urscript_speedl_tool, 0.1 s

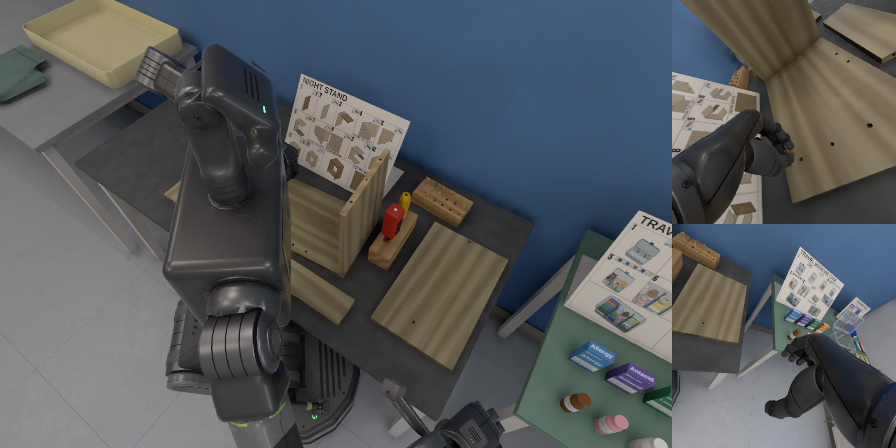R 196 718 75, 1 100 0, 87 -1 49, 74, tips 15 2 124, 21 91 125, 4 91 125, -12 92 122, -28 94 108. L -167 982 870, 2 100 -1, -90 3 44, 2, tips 15 -38 124, 23 -55 125, 7 -55 125, -10 -40 65, -21 -39 58. Base. Camera 1050, 0 83 56, 100 0 0

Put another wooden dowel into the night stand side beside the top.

speedl(in_tool([0.000, 0.000, 0.000, 0.00, 0.00, 0.00]), a=5) # right
rq_move(58) # right
set_thumb([0.000, 0.000, 0.000]) # right
set_index([0.000, 0.000, 0.000]) # right
set_middle([0.000, 0.000, 0.000]) # right
set_ring([0.000, 0.000, 0.000]) # right
set_little([0.000, 0.000, 0.000]) # right
speedl(in_tool([0.002, 0.001, 0.027, -0.05, -0.01, -0.02]), a=5) # left
rq_move(252) # left
set_thumb([0.000, 0.000, 0.000]) # left
set_index([0.000, 0.000, 0.000]) # left
set_middle([0.000, 0.000, 0.000]) # left
set_ring([0.000, 0.000, 0.000]) # left
set_little([0.000, 0.000, 0.000]) # left
set_base([0.000, 0.000, 0.00])
